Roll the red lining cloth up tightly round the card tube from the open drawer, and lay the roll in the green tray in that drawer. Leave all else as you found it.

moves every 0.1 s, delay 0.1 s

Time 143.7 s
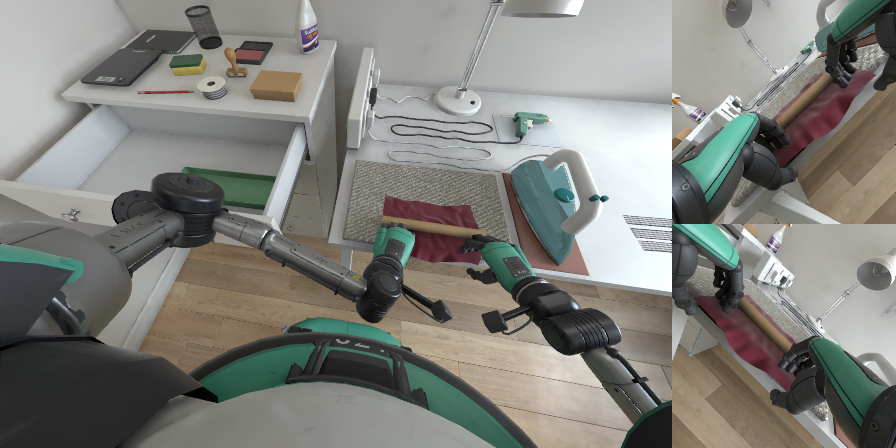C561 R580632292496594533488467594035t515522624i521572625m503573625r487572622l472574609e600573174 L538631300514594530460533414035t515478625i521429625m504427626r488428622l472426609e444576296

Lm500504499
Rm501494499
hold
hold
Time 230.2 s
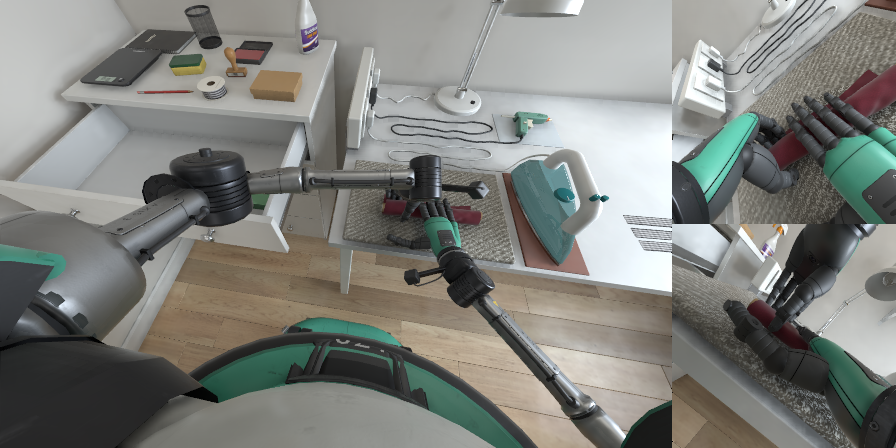C561 R560643319498588547496453588094t618539541i526644597m504653602r482645597l460625583e597591200 L546627327498599487485487402045t515483624i521423625m504423625r487423621l473421609e458568300

hold
hold
hold
hold
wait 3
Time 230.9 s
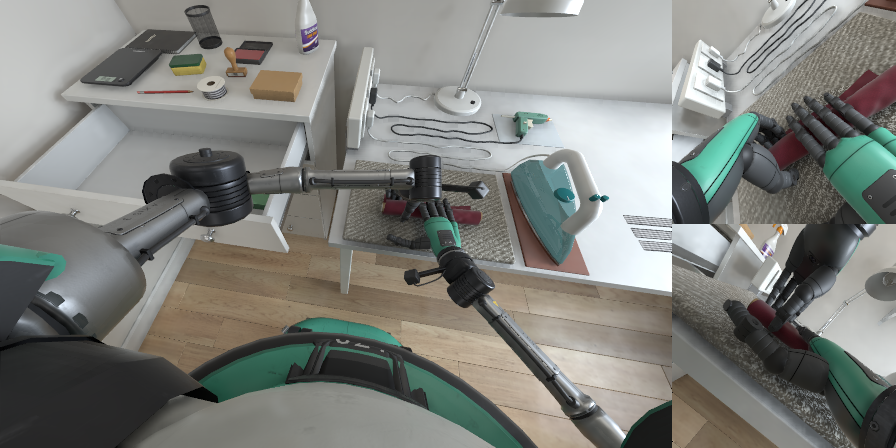C561 R560643319498588547496453588094t618539541i526644597m504653602r482645597l460625583e597592200 L546627327498599487485487402045t515483624i521423625m504423625r487423621l473421609e458568300

hold
hold
hold
hold
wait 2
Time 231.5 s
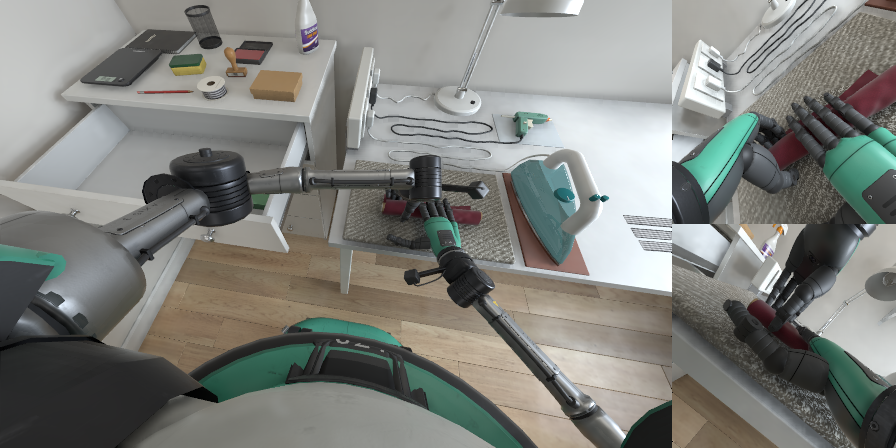C561 R560643319498588547496453588094t618539541i526644597m504653602r482645597l460625583e597592200 L546627327498599487485487402045t515483624i521423625m504423625r487423621l473421609e458568300

hold
hold
hold
hold
hold
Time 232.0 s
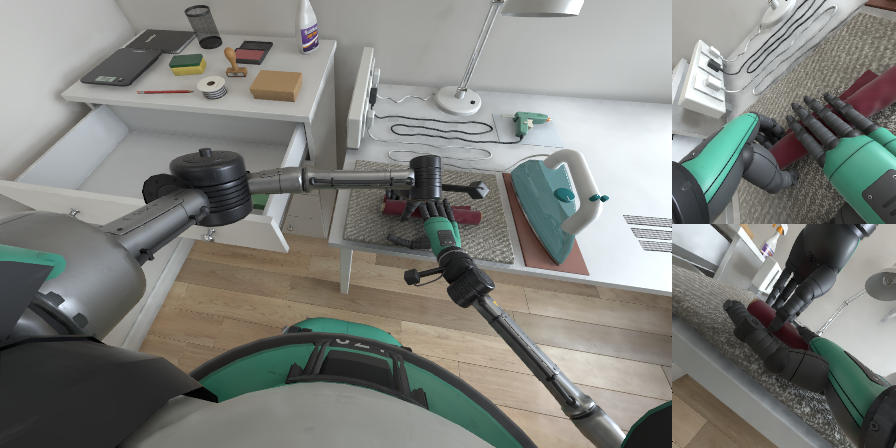C561 R560643319498588547496453588094t618539541i526644597m504653602r482645597l460625583e597592200 L546627327498599487485487402045t515483624i521423625m504423625r487423621l473421609e458568300

hold
hold
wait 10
R501502506 L500500504
R502502513 L501500507
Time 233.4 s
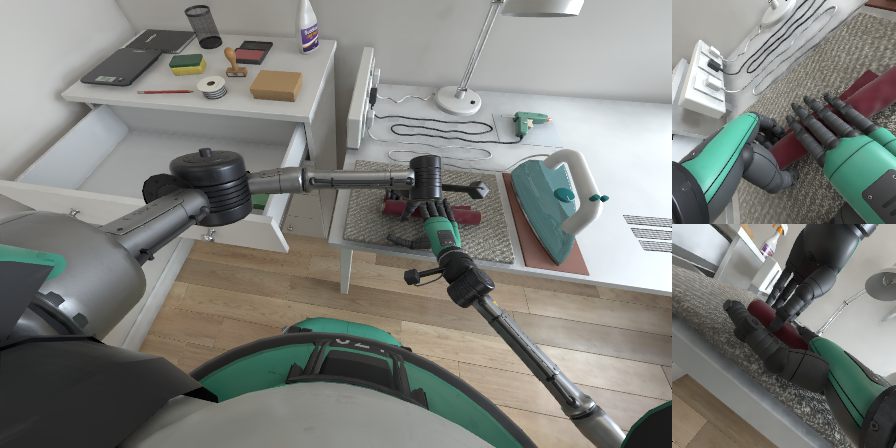C561 R560643319498588547496453588094t618539541i526644596m504653602r482645597l460625583e597592201 L546627327498599487485487402045t515483624i521423625m504423625r487423621l473421609e458568301

R502503517 L502500509
R503503517e503502517 L502500510
R503503516e503501517 L502498511
R502503516e501501515 L501495511
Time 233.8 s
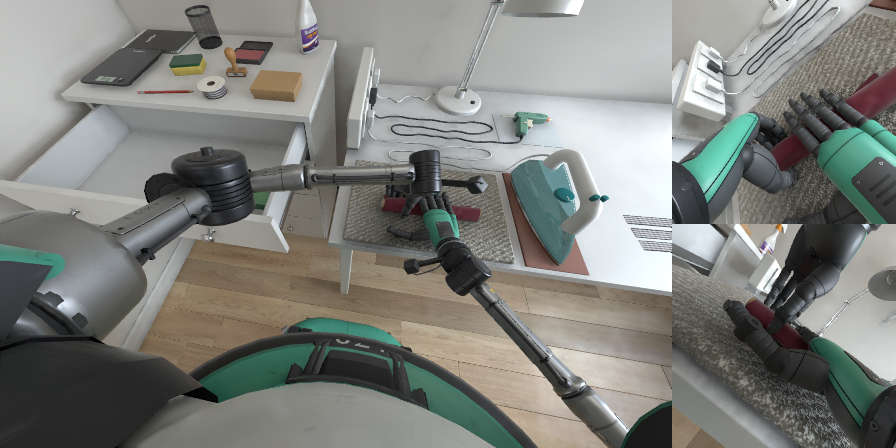C561 R561644326499588547496453588094t618539541i526644597m504653602r482645597l460624584e598593208 L546627331498599487485486402045t515483624i521423625m504423625r487423621l473421609e459567301

R502503513e500502512 L501486509
R501503509e500502508 L501479506
R501503504500500501500e500501504 L501474503
R500503501 L497472501500501500500
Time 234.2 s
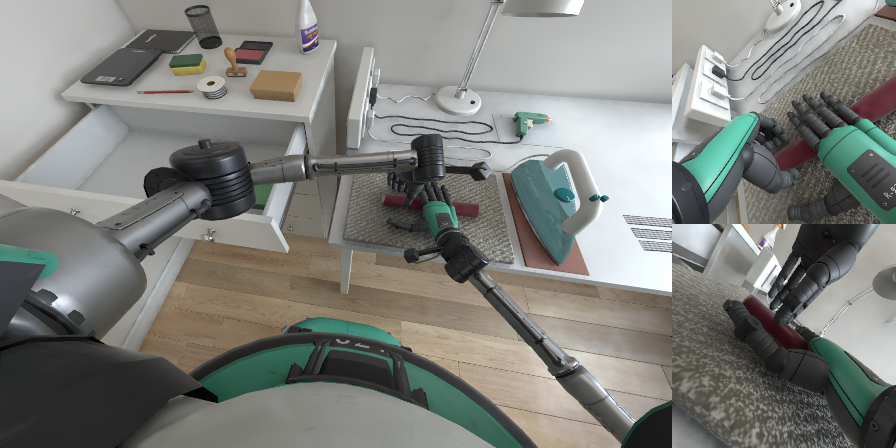C561 R562644331499588547496453588094t618539541i526644597m504653602r482645597l460624584e598593212 L547622334498599487485487402045t515483624i521423625m504423625r487423621l473421609e459565302

L482477498501505500500
L467484497503510499500
L460487499505513499500e449493502
L461488502505513499500e449491499
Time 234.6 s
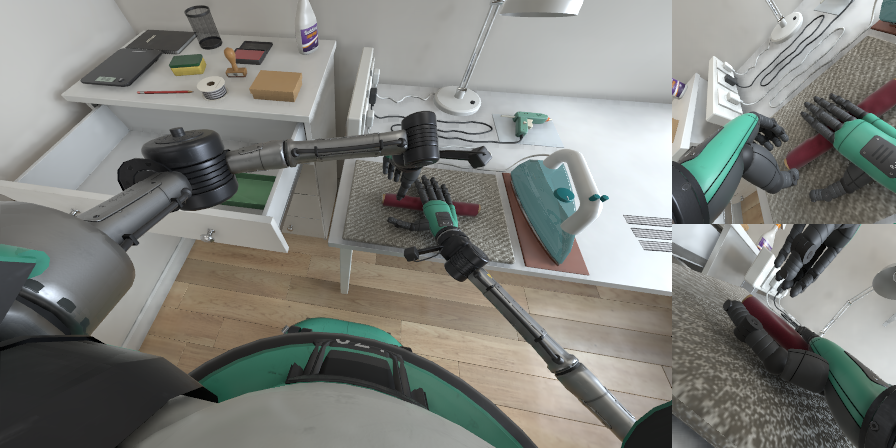C561 R562644331499588547496453588094t618539541i526644597m504653602r482645597l460624584e598593212 L537611334498600491475491404045t515483624i521423625m504423625r487423621l473421609e444561304

L464489505506513498500e452491496
L468490506506512498500e456492493
L480493505503507499500
hold
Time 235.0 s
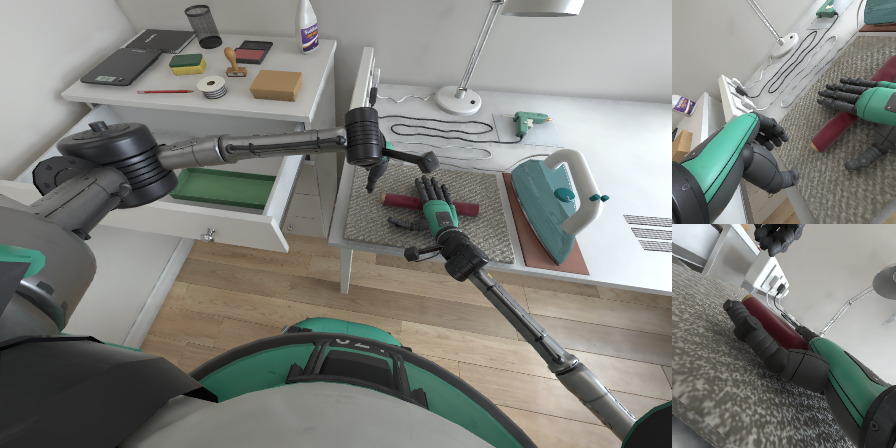C561 R562644331499588547496453588094t618539541i526644597m504653602r482645597l460624584e599593212 L523606336500600500458500409045t515483624i521423625m504423625r487423621l473421609e427558302

L500501501500500500500
L501501500
hold
hold
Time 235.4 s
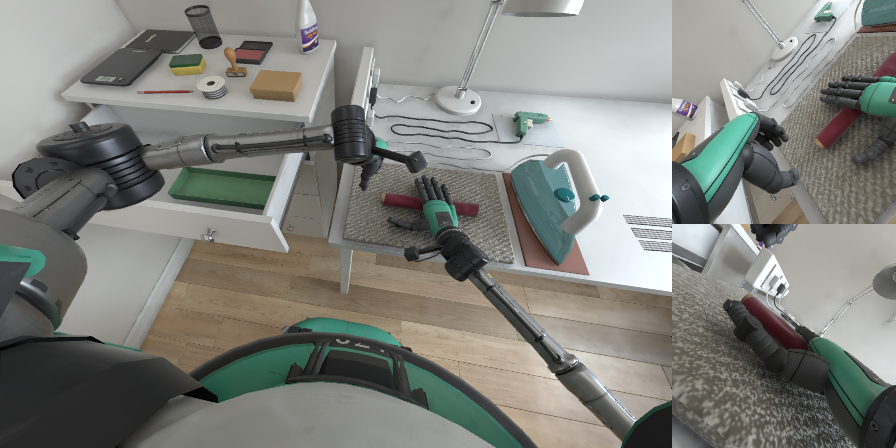C561 R562644331499588547496453588094t618539541i526644597m504653602r482645597l460624584e598593212 L522606336500600501457500410045t515483624i521423625m504423625r487423621l473421609e426558302

R500497500
R500492500
R499490498
R498491493 L500499500
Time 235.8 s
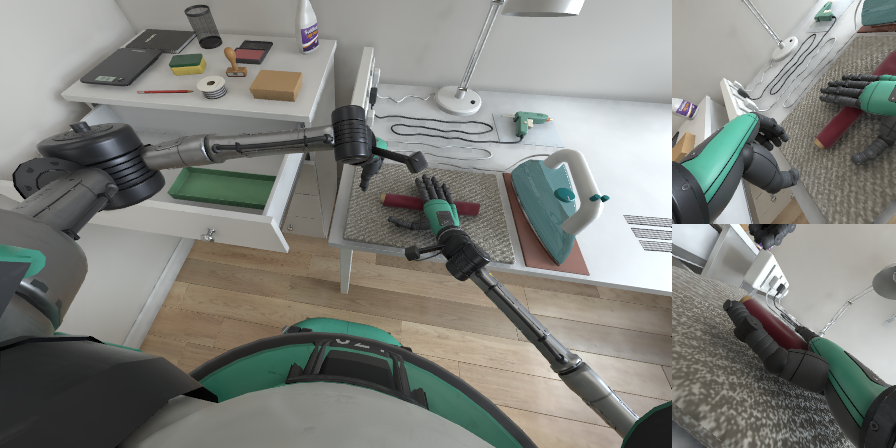C561 R562642331498588547496453588094t618539541i526644597m504653602r482645597l460623585e600592212 L522606336500600500457500409045t515483624i521423625m504423625r487423621l473421609e426558302

R498494486
R497497482
R497499482
R498501485
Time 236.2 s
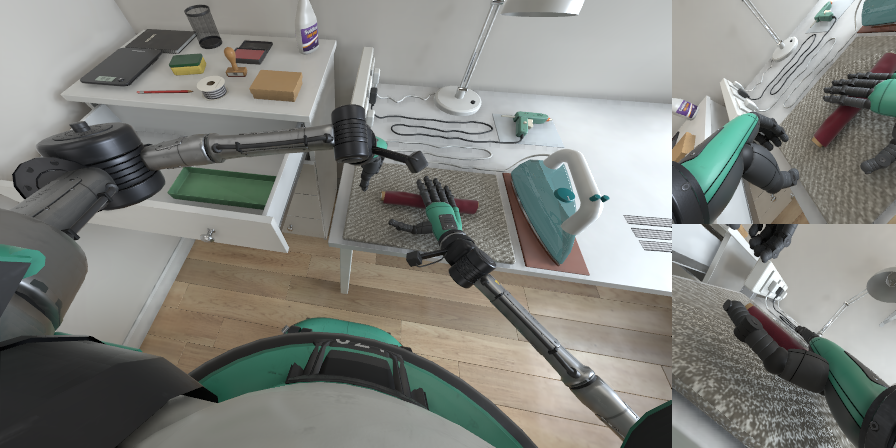C561 R560640325498588547496453588094t618539541i526644597m504653602r482645597l460623585e600591206 L522606336500600500457500409045t515483624i521423625m504423625r487423621l473421609e426558302

R498505491
R499508498
R501508507
R503505514
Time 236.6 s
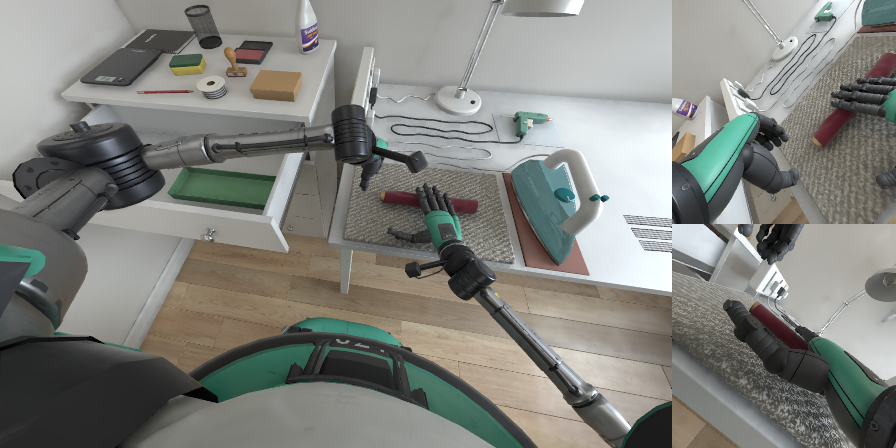C561 R560642322498588547496453588094t618539541i526644597m504653602r482645597l460624584e599592204 L522606336500600500457500409045t515483624i521423625m504423625r487423621l473421609e426558302

R503504519
R503504522
R504504523
R504503522
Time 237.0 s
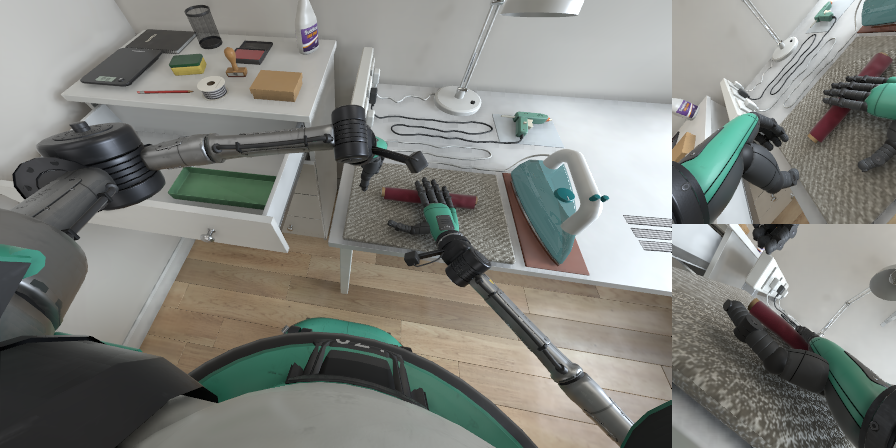C561 R562643331498588548496452588095t618539541i526644596m504653602r482645597l460625583e598594213 L522606336500600500458500409045t515483624i521423625m504423625r487423621l473421609e426558302

R502502513
R500502504
R500502500
hold
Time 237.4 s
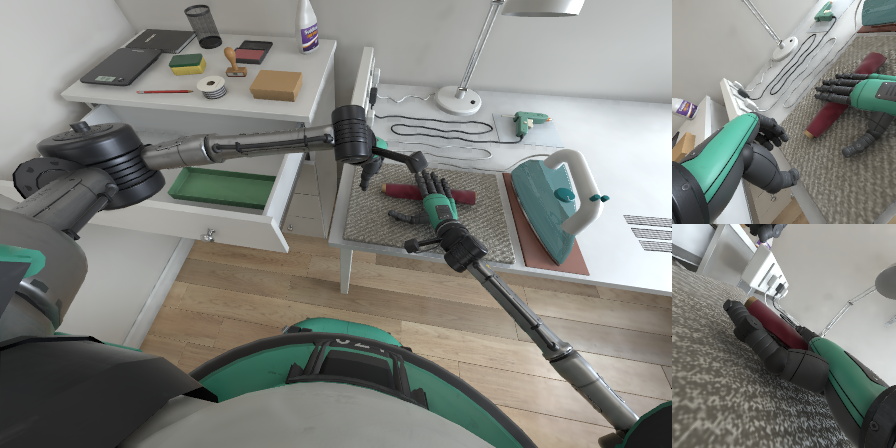C561 R562643336499588547496452588094t618539541i526644597m504653602r482645597l460624584e598594216 L522606336500600500457500409045t515483624i521423625m504423625r487423621l473421609e427558302

R500501499
R500496499
R501490498e511492502 L502500500
R504485492e516488496 L510501500500499500500
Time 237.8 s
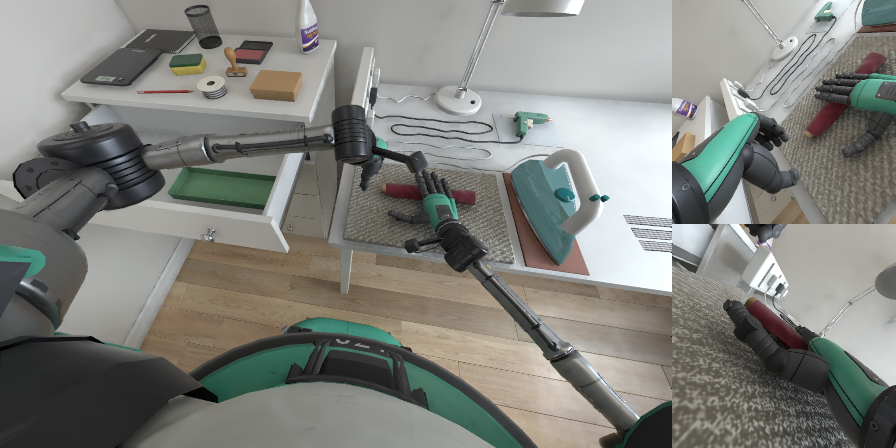C561 R562642335498588547496453588094t618539541i526644597m504653602r482645597l460623585e600592216 L522606336500600500458500409045t515483624i521423625m504423625r487423621l473421609e427558302

R509482484e517486487 L520502500501497499500
R515482475 L532503499502495499500
R520483468 L542503498503494499500
R522484464 L547504498504493499500
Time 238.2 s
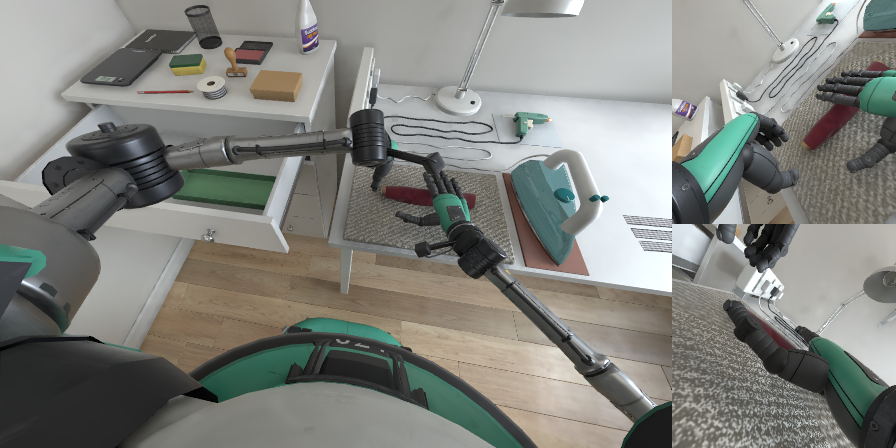C561 R567635327498588547497453588094t618539541i526644597m504653602r482645597l460623585e608585207 L533608336501600502463502407045t515483624i521423625m504423625r487423621l473421609e440561304

R523484464 L547505499504493499500e550503501
R526487467 L546505499504493499500
R528491469 L545504499504493499500
R531493470 L540506498503494499500
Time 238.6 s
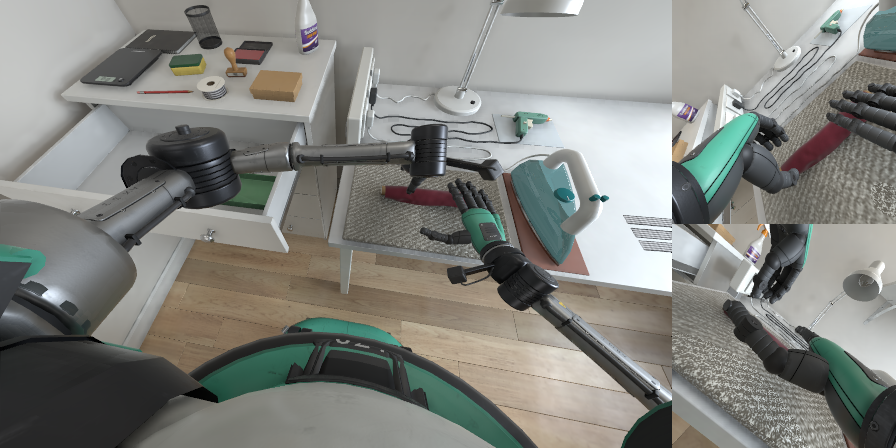C561 R578629312498588547497453588094t618539541i526644597m504653602r482645597l460623585e615571193 L553610336502600507473507404045t515483624i521423625m504423625r487423621l473421609e463562303

R532493470 L533509499503495499500
R532493470 L519515499
R531494472 L507518499501499499500
R520497483 L501512501e501502498
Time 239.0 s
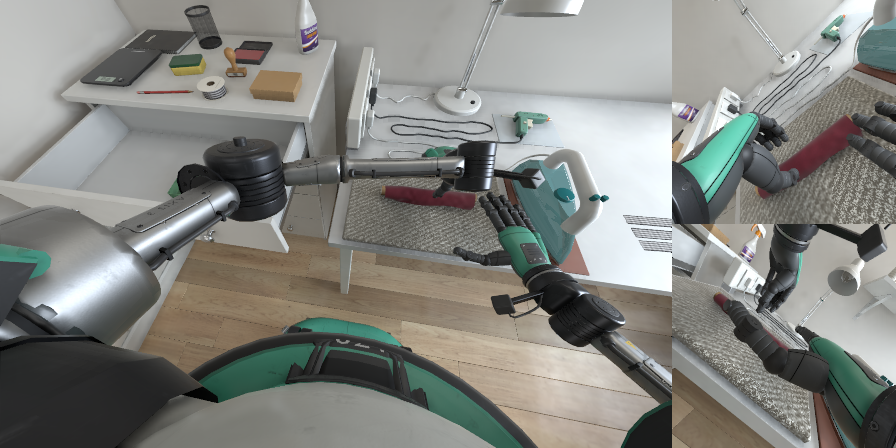C561 R591625299497588547496453588094t618539541i526644597m504653602r482645597l460623585e613560179 L565615336502599510478510403045t515483624i521423625m504423625r487423621l473421609e473564299

R507499494
hold
hold
L499505505494498501500
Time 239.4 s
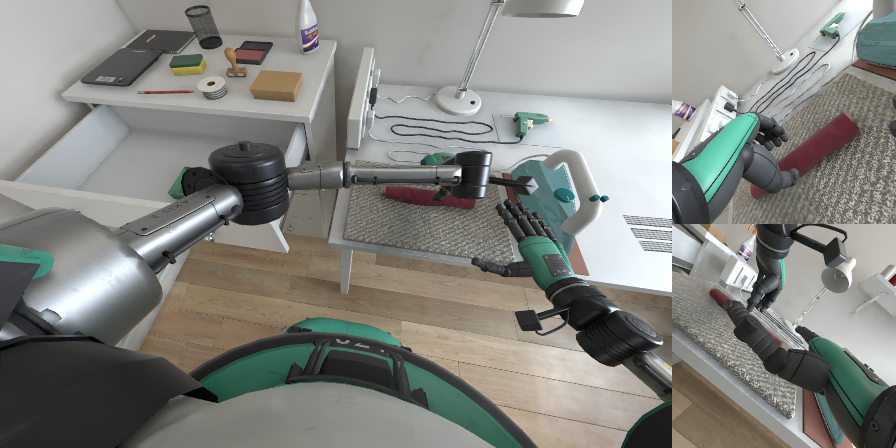C561 R595625296498588547497453588094t618539541i526644597m504653602r482645597l460623585e612559177 L565617336502599510479510403045t515483624i521423625m504423625r487423621l473421609e474564299

L499510509488497502500
L500513509486497503500e513493498
L500513507486498503500e514489499
L500511505487499502500e513491497
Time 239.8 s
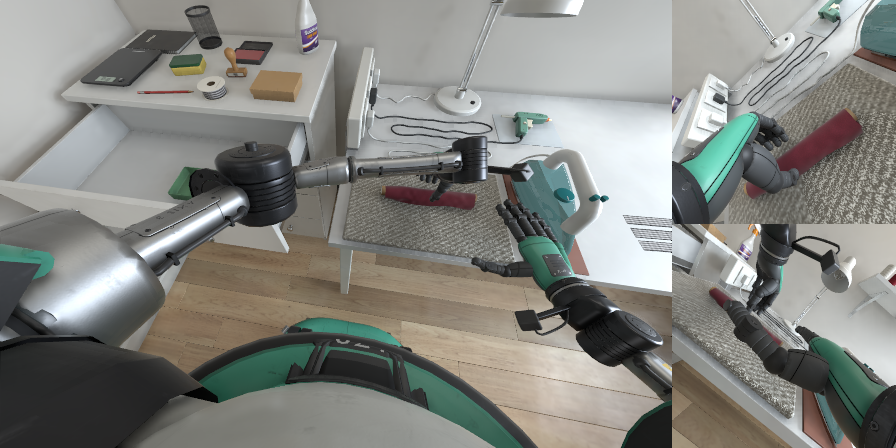C561 R595625296498588547497453588094t618539541i526644597m504653602r482645597l460623585e613559177 L565622339498600493482493402045t515483624i521423625m504423625r487423621l473421609e479561297

L500511503489500502500e512493496
L499510502493500501500e509495498
L500507501e504498499
L500503500e501499500
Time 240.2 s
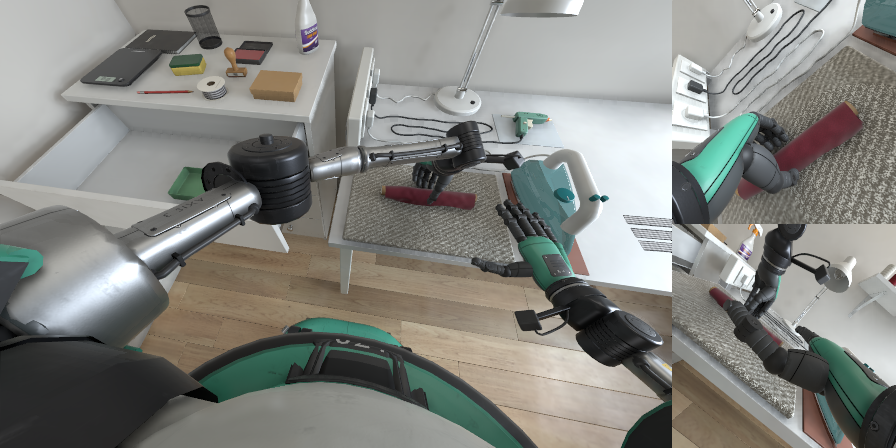C561 R595625296498588547497453588094t618539541i526644597m504653602r482645597l460623585e612559177 L565626340496598479483479404045t515483624i521423625m504423625r487423621l473421609e483559296

R500500500
hold
hold
L500500501t500495500i500504500m500505500r500505500l500506500
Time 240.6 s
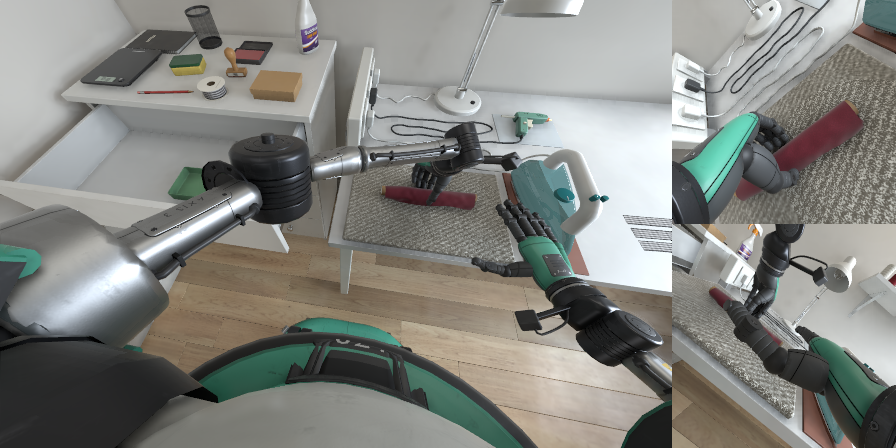C561 R595625296498588547497453588094t618539541i526644597m504653602r482645597l460623585e612559177 L565627339496598480483479404045t515483624i521423625m504423625r487423621l473421609e483559296

L500500502
Li500505500m500505500l500505500
L500500501t500496500i500504500m500505500r500504500l500505500
Li500504500m500505500r500504500l500505500
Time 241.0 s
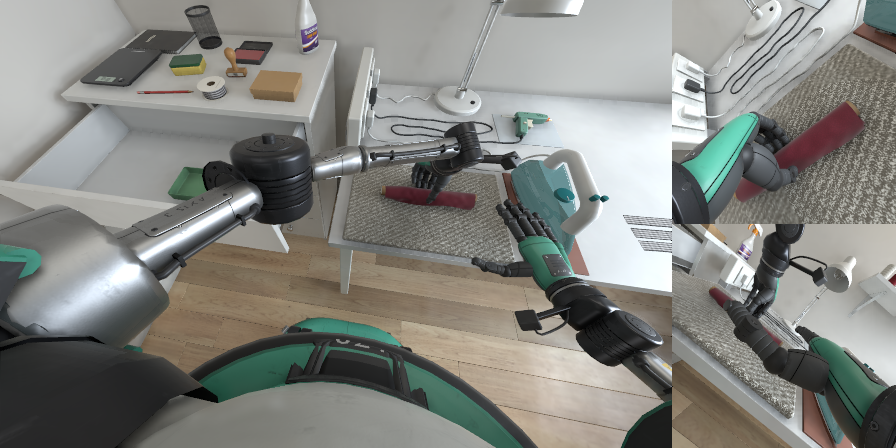C561 R595625296498588547497453588094t618539541i526644597m504653602r482645597l460623585e612559177 L565627340496598480483479404034t515478624i521428625m504429625r488428621l472428609e483559296

L500499500t500497500i500504500m500505500r500504500l500505500
L500497500t500496500i500504500m500505500r500504500l500505500
L499495500i500504500m500505500r500504500l500505500
L499491499502500500500t500496500i500504500m500505500r500504500l500505500
